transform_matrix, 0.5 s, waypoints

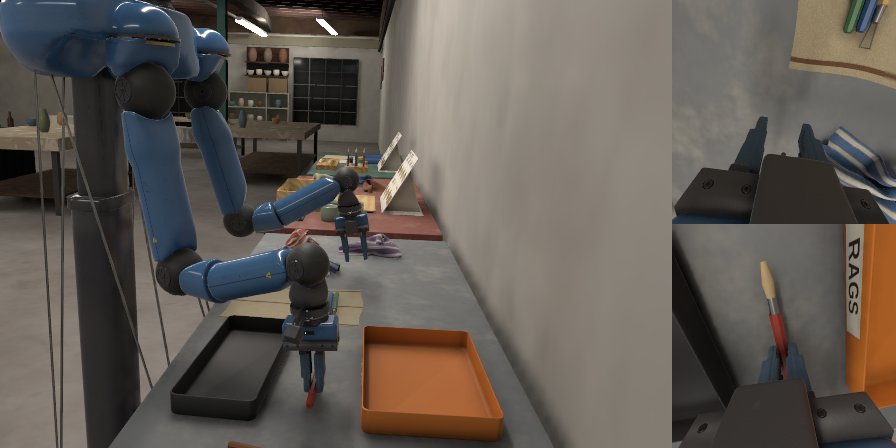R 444 -408 830, 8 0 -100, 100 -4 8, 12. L 504 259 882, 17 0 -99, -99 0 -17, 42. Base. Camera 517 -1359 1342, -4 97 -22, 100 5 4
right matrix: 0.036 0.997 0.075 0.444 0.999 -0.036 0.000 -0.408 0.002 0.075 -0.997 0.830; gripper: 0.012
left matrix: 0.001 -0.985 0.171 0.504 -1.000 0.000 0.001 0.259 -0.001 -0.171 -0.985 0.882; gripper: 0.042
base: 0.000 0.000 0.000

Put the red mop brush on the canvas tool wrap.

right matrix: 0.036 0.997 0.068 0.438 0.999 -0.036 -0.003 -0.336 0.000 0.068 -0.998 0.863; gripper: 0.010
base: 0.000 -0.001 0.000
